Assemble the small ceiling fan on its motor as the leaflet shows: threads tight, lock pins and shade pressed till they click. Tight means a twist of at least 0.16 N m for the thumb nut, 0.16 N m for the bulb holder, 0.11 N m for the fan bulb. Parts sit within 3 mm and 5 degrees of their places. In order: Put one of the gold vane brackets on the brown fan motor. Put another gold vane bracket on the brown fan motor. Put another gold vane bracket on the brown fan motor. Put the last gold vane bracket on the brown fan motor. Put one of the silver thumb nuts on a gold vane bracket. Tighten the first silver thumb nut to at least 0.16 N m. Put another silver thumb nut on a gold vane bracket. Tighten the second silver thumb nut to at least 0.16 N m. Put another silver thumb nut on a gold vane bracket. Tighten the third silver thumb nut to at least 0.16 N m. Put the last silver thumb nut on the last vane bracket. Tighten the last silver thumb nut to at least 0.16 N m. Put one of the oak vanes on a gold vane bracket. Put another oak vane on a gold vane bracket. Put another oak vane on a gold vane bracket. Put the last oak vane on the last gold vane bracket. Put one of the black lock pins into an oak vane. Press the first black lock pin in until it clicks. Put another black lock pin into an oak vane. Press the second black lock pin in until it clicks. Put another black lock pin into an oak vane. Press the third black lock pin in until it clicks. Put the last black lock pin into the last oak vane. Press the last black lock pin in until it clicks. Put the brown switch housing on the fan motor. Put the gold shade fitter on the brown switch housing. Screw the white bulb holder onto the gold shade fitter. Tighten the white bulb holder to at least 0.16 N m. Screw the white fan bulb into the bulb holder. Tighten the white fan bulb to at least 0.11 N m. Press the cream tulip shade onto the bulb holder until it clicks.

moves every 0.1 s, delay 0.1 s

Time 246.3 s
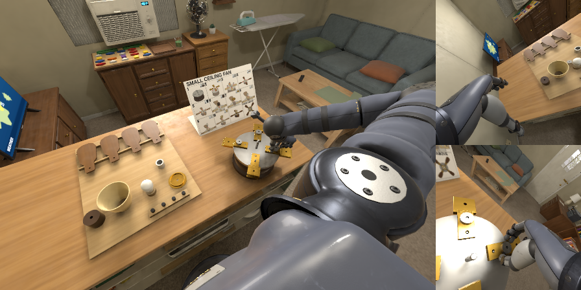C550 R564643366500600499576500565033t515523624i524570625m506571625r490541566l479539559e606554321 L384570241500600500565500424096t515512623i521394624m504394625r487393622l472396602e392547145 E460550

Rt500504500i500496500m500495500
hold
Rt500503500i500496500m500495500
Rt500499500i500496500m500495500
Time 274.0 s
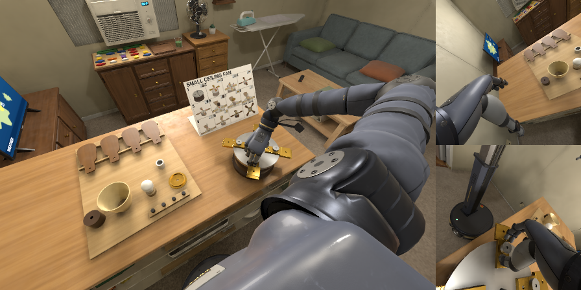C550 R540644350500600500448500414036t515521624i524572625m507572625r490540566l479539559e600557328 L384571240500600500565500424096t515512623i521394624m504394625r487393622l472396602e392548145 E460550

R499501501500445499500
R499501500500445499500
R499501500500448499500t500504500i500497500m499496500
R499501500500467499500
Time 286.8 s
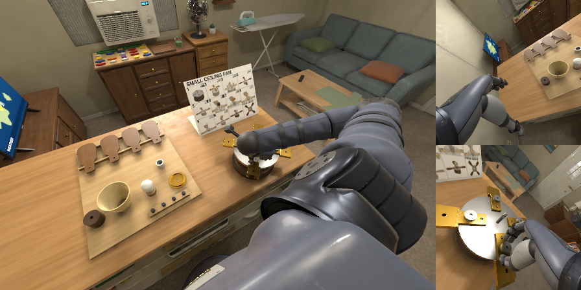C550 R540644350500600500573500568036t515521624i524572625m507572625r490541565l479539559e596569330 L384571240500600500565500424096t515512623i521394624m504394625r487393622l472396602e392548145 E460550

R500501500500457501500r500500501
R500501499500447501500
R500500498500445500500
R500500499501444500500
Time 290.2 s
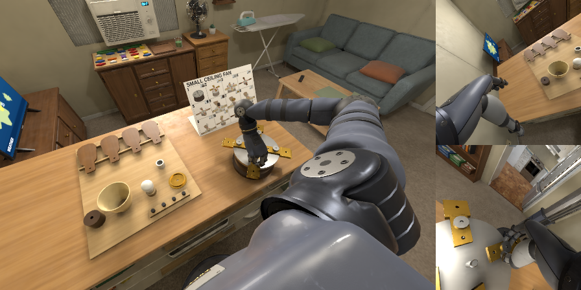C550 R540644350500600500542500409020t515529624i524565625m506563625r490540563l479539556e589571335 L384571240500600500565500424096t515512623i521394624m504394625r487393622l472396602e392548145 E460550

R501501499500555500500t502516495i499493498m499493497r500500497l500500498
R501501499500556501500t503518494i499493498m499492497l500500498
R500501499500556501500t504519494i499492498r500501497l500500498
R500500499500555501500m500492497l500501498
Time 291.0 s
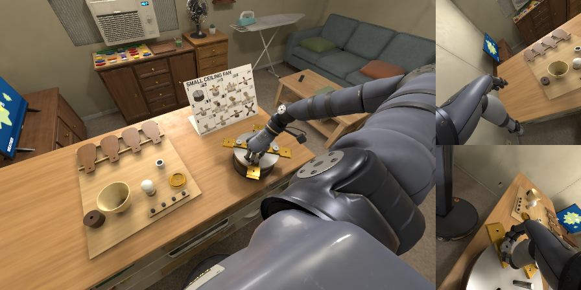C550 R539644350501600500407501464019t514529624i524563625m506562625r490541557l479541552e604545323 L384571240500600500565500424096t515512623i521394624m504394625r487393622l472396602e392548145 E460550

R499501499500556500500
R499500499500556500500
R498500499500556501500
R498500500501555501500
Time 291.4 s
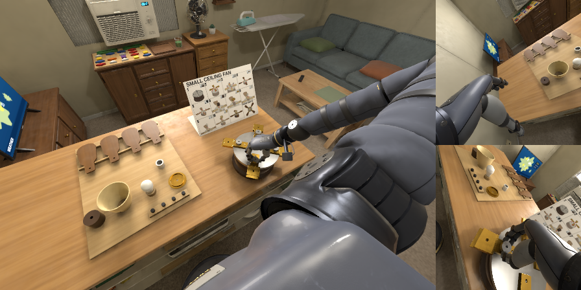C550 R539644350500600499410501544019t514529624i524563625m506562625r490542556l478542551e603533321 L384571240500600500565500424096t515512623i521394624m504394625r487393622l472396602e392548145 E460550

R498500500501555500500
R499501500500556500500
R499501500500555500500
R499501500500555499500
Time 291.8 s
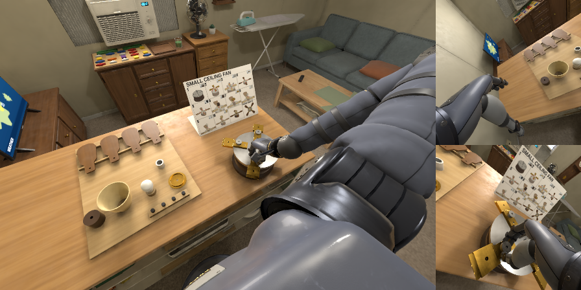C550 R539644351499600500472500596019t513529624i524563625m506562625r490542556l478542551e602538325 L384571241500600500565500424096t515512623i521394624m504394625r487393622l472396602e392548145 E460550

R499501500499555499500
R499501500499555500500
R499501500500552499500t504515496i499494498m500495498r500501500
R499500500500533499500t501505499i500498499m500498499
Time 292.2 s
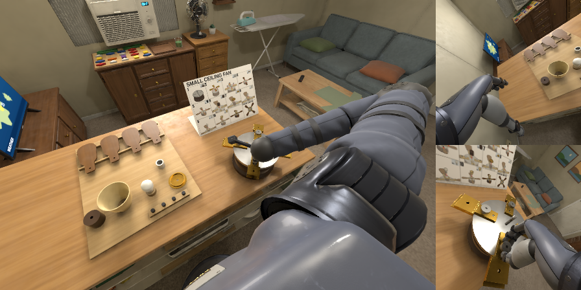C550 R540644350499600500551501586019t514529624i524563625m506562625r490542556l478542551e600561328 L384571240500600500565500424096t515512623i521394624m504394625r487393622l472396602e392548145 E460550

Rt500499500i500501500m500501500r500499500
Rt500498500i500502500m500501500r500499500
Rt500497500i500503500m500503500
Rt501496500i500504500m500504500
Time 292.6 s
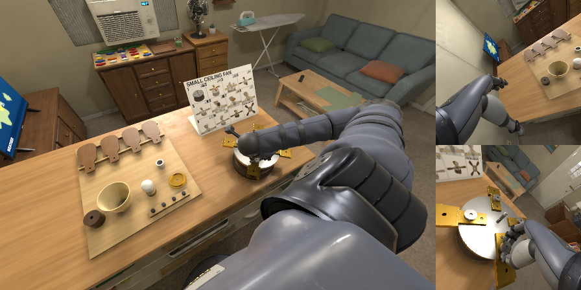C550 R540644350499600500573500568022t513527624i524565625m506564625r490542556l478542551e597570329 L384571240500600500565500424096t515512623i521394624m504394625r487393622l472396602e392548145 E460550

Rt501494500i500506500m500508500r500500503l500498504
Rt501496500r500499504l500499503
Rt501498500r500499507l501498506
Rl501499504
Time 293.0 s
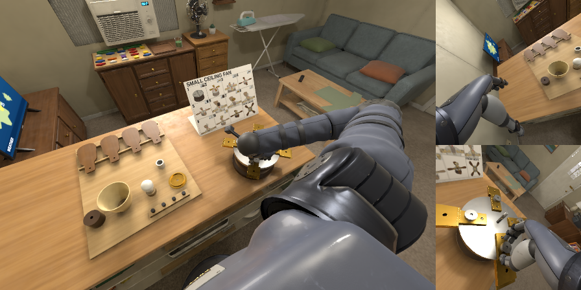C550 R540644350499600500573500568034t514522624i524571625m506571625r490541559l478540554e597570329 L384571240500600500565500424096t515512623i521394624m504394625r487393622l472396602e392548145 E460550

Rr500500504l501499504
Rr500500502
Rr500500502l500500502
hold
hold
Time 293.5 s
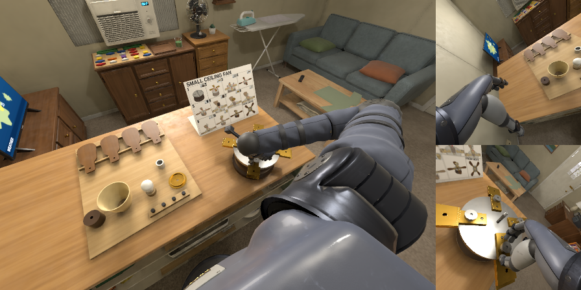C550 R540644350499600500573500568036t514521624i524572625m506572625r490541565l479539559e597570329 L384571240500600500565500424096t515512623i521394624m504394625r487393622l472396602e392548145 E460550

R500501500500478500500
R500502501500455499500
R501501500501445499500
R500500499501444500500
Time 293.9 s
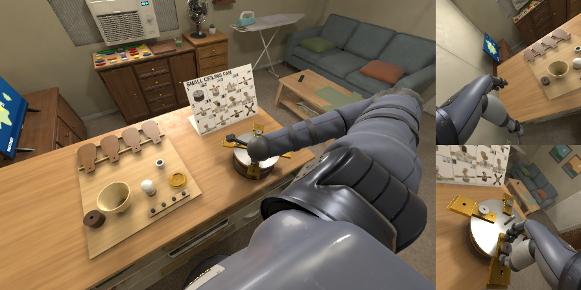C550 R540645351500600500539500592036t515521624i524572625m506572625r490541566l479539560e600562328 L384571240500600500565500424096t515512623i521394624m504394625r487393622l472396602e392548145 E460550

R500500499500444501500
R499501499500445500500
R499501499500445500500
R500501499500445500500
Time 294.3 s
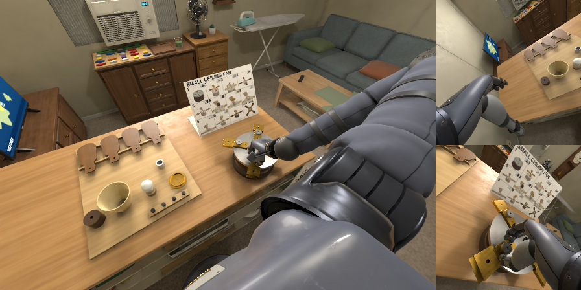C550 R539644350500600501459499591036t515521624i524572625m506572625r490541566l479539560e602538325 L384571240500600500565500424096t515512623i521394624m504394625r487393622l472396602e392548145 E460550

R502500499499448500500
R503501499499451500500
R503502500500451500500
R502502500500448500500e508524497
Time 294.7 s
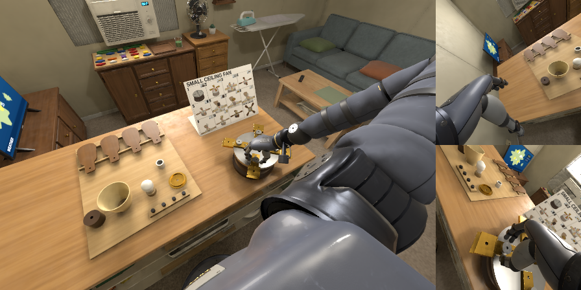C550 R539644350500600500407500537036t515521624i524572625m506572625r490541566l479539560e604533320 L384571240500600500565500424096t515512623i521394624m504394625r487393622l472396602e392548145 E460550

R500501500500445500500
R499501500500445500500
R499501501500445500500
R500501501499445499500
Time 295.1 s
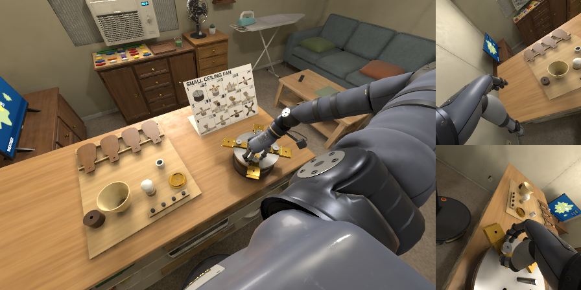C550 R540644350499600501409500459036t515521624i524572625m506572625r490541566l479539560e605544322 L384571240500600500565500424096t515512623i521394624m504394625r487393622l472396602e392548145 E460550

R501501501500445499500
R501501501500445499500
R500501501500445499500e478531518
R500501501500445499500
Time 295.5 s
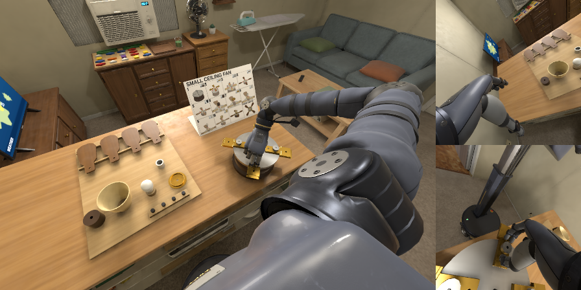C550 R540644350499600500468500405036t515521624i524572625m506572625r490541566l479539560e598559330 L384570240500600500565500424096t515512623i521394624m504394625r487393622l472396602e392548145 E460550

R499501501500444500500
R499501500500445499500
R499500500500459499500t500504500i500496500m500495500
R500501500500481499500
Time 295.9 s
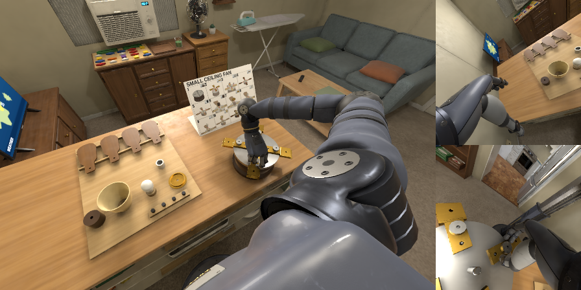C550 R540644350500600500546500411036t515521624i524571625m506572625r490541566l479539560e589569336 L384571240500600500565500424096t515512623i521394624m504394625r487393622l472396602e392548145 E460550

Rt500504500
Rt500503500i500497500m500495500
Rt500503500i500497500
Rt500503500i500496500m500495500
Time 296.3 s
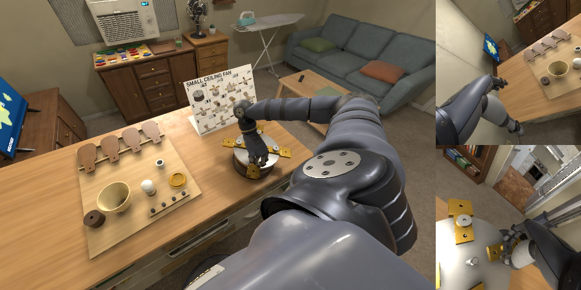C550 R540644350500600500554500416025t515526624i524567625m506565625r490541566l479539560e587570337 L384571240500600500565500424096t515512623i521394624m504394625r487393622l472396602e392548145 E460550

Rt500499500i500496500m500495500
Ri500496500m501500500
Ri500496500
Rt500501500i499501500m500498499
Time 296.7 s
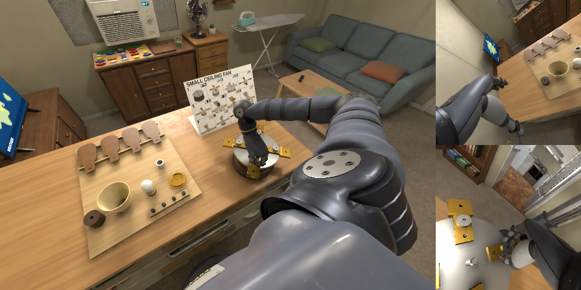C550 R540644350501600500553499415023t515525624i524563625m506564626r490541566l479539560e588570337 L384571241500600500565500424096t515512623i521394624m504394625r487393622l472396602e392548145 E460550

Rt501509498i499498499m499494498r500500499l500500499
Rt501515497i499495498m499491497r500500497l501500497
R499501500500514500500t501512497m500493497
R500501499500536500500t501512497i499494498m500492497r500500497l501501497
R500501499500550501500r500500497l501500497
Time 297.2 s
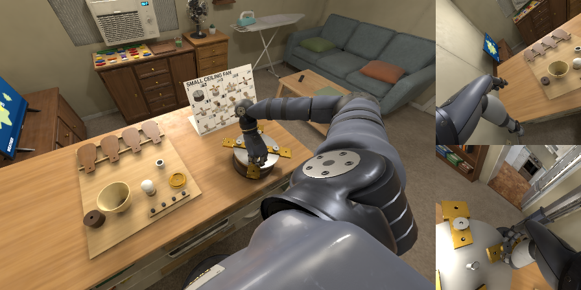C550 R540644350501600500540500408020t515528624i524562625m506563625r490540563l479539557e588570336 L384571240500600500565500424096t515512623i521394624m504394625r487393622l472396602e392548145 E460550

R500501500500555501500l500500498
R500501500500555501500t501514497m500491497r500500497l500500498
R499501500500555500500t501516495i499493498m499490496l500500498
R499501500500555500500t501518495m499489496r500501497l500501498
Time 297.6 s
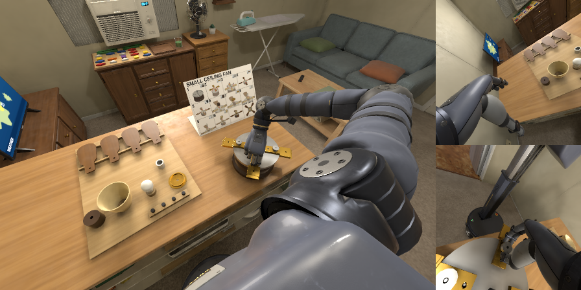C550 R540645350500600500461500408019t515528624i524562624m507563625r490540560l479540554e597562331 L384571240500600500565500424096t515512623i521394624m504394625r487393622l472396602e392548145 E460550

R499501500500555501500l500501498
R500501500501554501500t501515496i499494499m500491497r500501498e516465480
R500501501501554501500t501513497i499496499m500492497r500501498l500501499
R500501501501555501500t501515496i498494498m500491496l500501499
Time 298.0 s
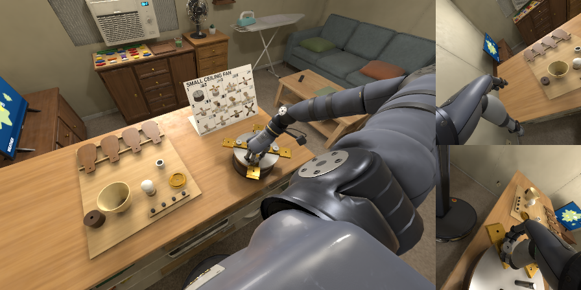C550 R540645350500600500406500466019t515528624i524561625m506563626r490541557l478541552e604547323 L384571240500600500565500424096t515512623i521394624m504394625r487393622l472396602e392548145 E460550

R500501501500555500500t501517495i498493498m500490496r499501499
R500501501500552500500t502518494m499489495r499501499
R499500501501547501500e487479508
R499500501501545500500r500501500
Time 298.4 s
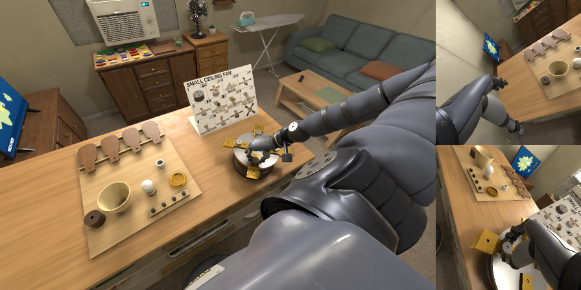C550 R540645350500600499410500544019t515528624i523561625m506563626r490542556l478542551e605535320 L384571240500600500565500424096t515512623i521394624m504394625r487393622l472396602e392547145 E460550

R500501502501549500500
R500501502501553500500
R501500501500554499500
R501501501500554499500
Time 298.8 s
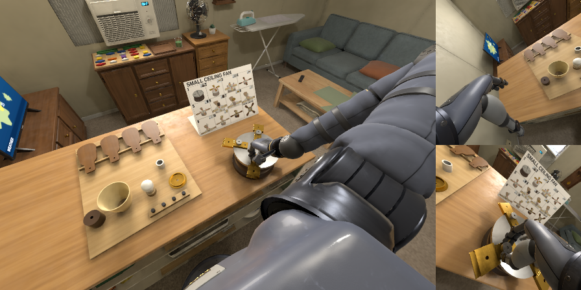C550 R539645350499600500465499594019t514528624i523561625m505562625r490543556l478542551e602535324 L384571241500600500565500424096t515512623i521394624m504394625r487393622l472396602e392548145 E460550

R502501501500555499500
R502501500500555499500
R503501500499555499500
R502501499499550499500
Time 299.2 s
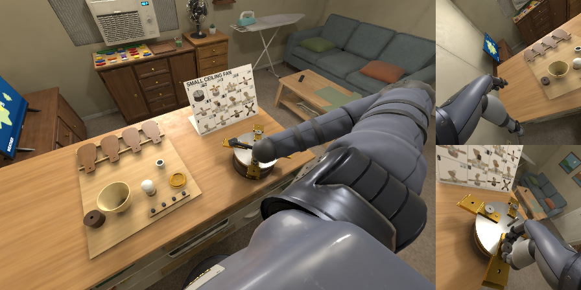C550 R539645350499600501544500590018t510529623i524560625m505563626r490543556l478542551e601557327 L384571240500600500565500424096t515512623i521394624m504394625r487393622l472396602e392548145 E460550

R502501498500530498500t508517496m500488495
Rt510517496i498493497
hold
R500500500500500500500
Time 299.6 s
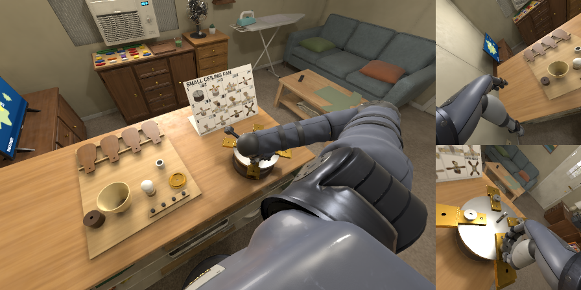C550 R540645350500600500574500568018t510529623i524562625m506561625r490543556l478542551e596571329 L384571240500600500565500424096t515512623i521394624m504394625r487393622l472396602e392548145 E460550

Rt509517495i498491497m500491496
Rt507512497i499493498m500493497
Rt502504499i500498499m500498499
Rt500499500i500501500m500501500
Rt500498500i500503500m500502500
R499501500t501497500i500504500m500503500
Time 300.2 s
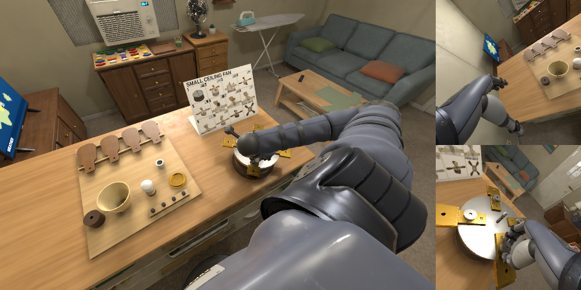C550 R540645350500600500573500568021t510527624i524563625m506563625r490543556l478542551e596571329 L384571240500600500565500424096t515512623i521394624m504394625r487393622l472396602e392548145 E460550

Rt501496500i500505500m500505500
Rt503494500i500507500m500509500r500500503l500499501
Rt503496501m500507500r500499504l501498505
Rt503498501r500498507l500499504
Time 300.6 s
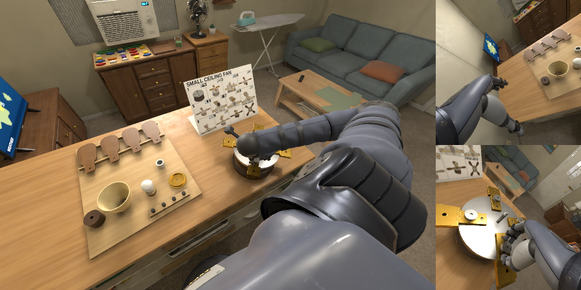C550 R540645350500600500574500568033t512522624i524570625m506570625r490543557l478541552e596571329 L384571240500600500565500424096t515512623i521394624m504394625r487393622l472396602e392548145 E460550

Rr500499504l500499503
Rr500500503l501498503
Rt501500500r500500502l501499503
Rr500500502
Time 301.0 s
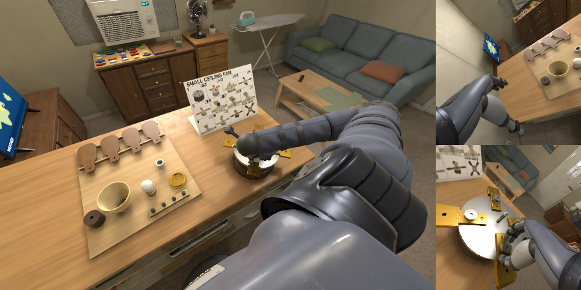C550 R540645350500600500574500568036t514521625i524572625m506573625r490542563l479538557e596571329 L384571240500600500565500424096t515512623i521394624m504394625r487393622l472396602e392548145 E460550

hold
Rr500499501l500500501
R500501500500496500500r500499501l500500501
R500501501500482500500
R501500501499468500500r500499501
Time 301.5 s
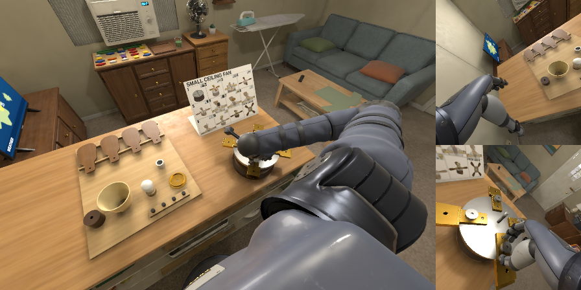C550 R540645350500600500570500572036t515521624i524572625m506573625r490541565l478539559e597571329 L384571240500600500565500424096t515512623i521394624m504394625r487393622l472396602e392548145 E460550

R501500500499461500500
R500500499500459500500
R500501499500459500500
R500501499500463501500t500505500i499496500m500495500
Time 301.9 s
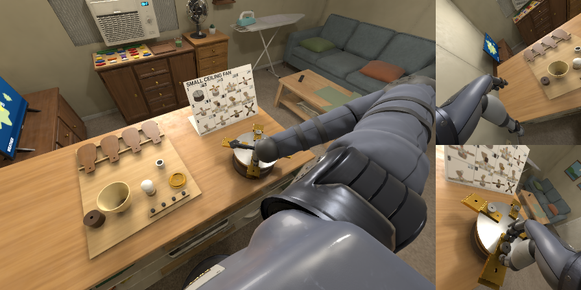C550 R540644351501600500519500598036t515521624i524572625m506573625r490540566l478539559e601554327 L384571240500600500565500424096t515512623i521394624m504394625r487393622l472396602e392548145 E460550

R499501499500478501500
Rt500505500i500496500m500495500
R500501500t500505500i500496500m500495500
R501501500500500500500t500504500i500496500m500495500
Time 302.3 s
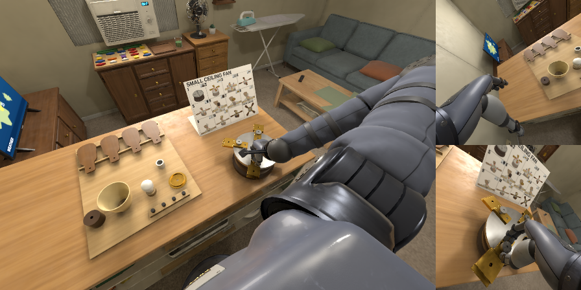C550 R540644350500600500492500600026t515526625i524568625m506567625r490540566l478539559e602543326 L384571240500600500565500424096t515512623i521394624m504394625r487393622l472396602e392548145 E460550

Rt500499500i500496500m500495500
Rt500499500i500496500m500498500
Rt500506499i500499500m500498499
R500501500t501514497i499496499m500495498r500501498l501501498
Rt502521494i499493497m500491496r500500497
R500501500500504500500t502521493i499491497r500500497l501501497
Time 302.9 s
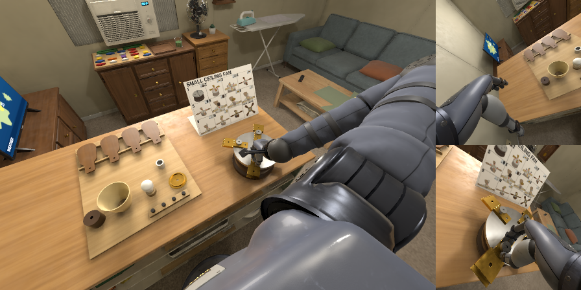C550 R540644350500600500492500600021t515528625i524564625m506563625r490540566l479539559e602543326 L384571240500600500565500424096t515512623i521394624m504394625r487393622l472396602e392548145 E460550

R500501501500518500500i499490497m500489496r500500497
R500501501500533500500r500500497l500500498
R500500501500540500500t504520494r500500497l500500498
R501501501500541500500t507521494i498493498r500500497l500500498
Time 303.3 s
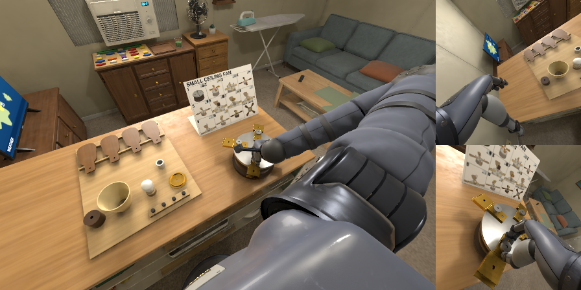C550 R540644350500600500518500598019t511529624i524562625m507564626r490540562l479540556e602551327 L384571240500600500565500424096t515512623i521394624m504394625r487393622l472396602e392548145 E460550

R501501500500540500500t510521494m498488495l500501498
R502501499500536499500m498487494r500501497l500501498
R502501499500522499500
R500501500500508500500t510520494i498492498m500490496l500501498
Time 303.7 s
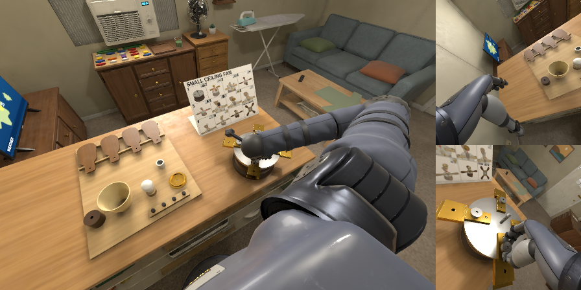C550 R540644350500600500569500572018t511530624i524563625m506562625r490540559l479541553e598569329 L384571240500600500565500424096t515512623i521394624m504394625r487393622l472396602e392548145 E460550

R500501501i498491497r500501499
hold
R500501501500502500500t511521493
R500501501500511500500r499501499
